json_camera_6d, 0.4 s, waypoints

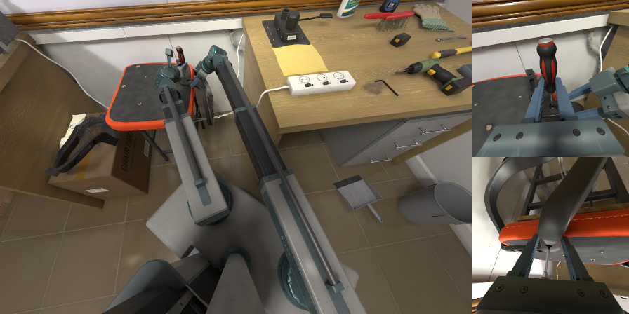R -233 -422 907, -64 15 76, -27 88 -40, 47. L -269 -472 825, 8 -68 73, 100 7 -4, 20. Camera 1211, 0 -45 -89
{"right": {"position": [-0.233, -0.422, 0.907], "rotation": [0.722, 0.461, 0.516, -0.274, 0.875, -0.398], "gripper": 0.047}, "left": {"position": [-0.269, -0.472, 0.825], "rotation": [0.024, -0.729, -0.684, 0.996, 0.073, -0.042], "gripper": 0.020}}

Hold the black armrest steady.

{"right": {"position": [-0.233, -0.423, 0.908], "rotation": [0.716, 0.475, 0.511, -0.291, 0.869, -0.399], "gripper": 0.038}, "left": {"position": [-0.269, -0.473, 0.825], "rotation": [-0.071, -0.721, -0.689, 0.978, -0.185, 0.092], "gripper": 0.000}}
